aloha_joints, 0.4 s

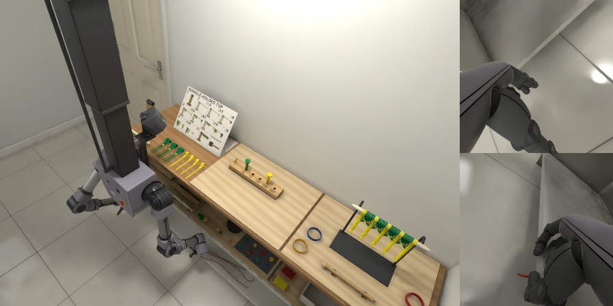R joints -15 12 72 58 -58 -103, 215 -256 76, 0 1 -100, 28 96 1, 12, tips 15 27 109, 23 66 110, 5 43 74, -11 40 66, -27 38 59. L joints -55 4 113 0 -44 0, 45 295 201, -39 6 -92, -92 4 39, 96, tips 15 12 123, 26 -105 124, 5 -106 125, -16 -106 122, -40 -102 103. Torso joints 9. Base. Camera -446 -991 2012, 58 43 -69, 65 -76 7
[-0.959, 0.069, 1.968, 0.006, -0.763, -0.003, 1.00, 0.015, 0.012, 0.123, 0.026, -0.105, 0.124, 0.005, -0.106, 0.125, -0.016, -0.106, 0.122, -0.040, -0.102, 0.103, -0.257, 0.206, 1.253, 1.014, -1.012, -1.798, 0.13, 0.015, 0.027, 0.109, 0.023, 0.066, 0.110, 0.005, 0.043, 0.074, -0.011, 0.040, 0.066, -0.027, 0.038, 0.059, 0.009, 0.000, 0.000, 0.000]

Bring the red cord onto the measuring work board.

[-0.959, 0.070, 1.968, 0.006, -0.763, -0.002, 1.00, 0.015, 0.012, 0.123, 0.026, -0.105, 0.124, 0.005, -0.106, 0.125, -0.016, -0.106, 0.122, -0.040, -0.102, 0.103, -0.287, 0.238, 1.316, 1.030, -1.032, -1.765, 0.13, 0.015, 0.027, 0.109, 0.023, 0.066, 0.110, 0.005, 0.043, 0.074, -0.012, 0.040, 0.066, -0.027, 0.038, 0.059, 0.009, 0.000, 0.000, 0.000]
